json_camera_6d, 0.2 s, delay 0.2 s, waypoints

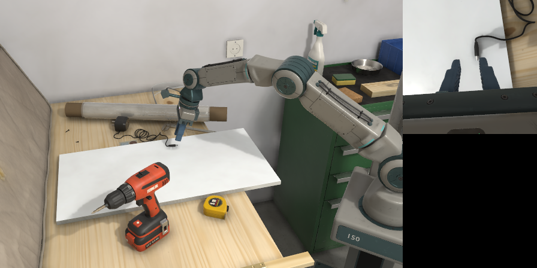R -83 3 1445, -29 84 46, -13 -51 85, 29. Camera 830, 0 -85 -52
{"arm": {"position": [-0.083, 0.003, 1.445], "rotation": [-0.948, -0.191, -0.256, -0.127, -0.509, 0.851], "gripper": 0.029}}

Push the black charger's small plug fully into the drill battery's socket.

{"arm": {"position": [-0.090, -0.003, 1.442], "rotation": [-0.992, -0.008, -0.129, -0.107, -0.517, 0.849], "gripper": 0.029}}
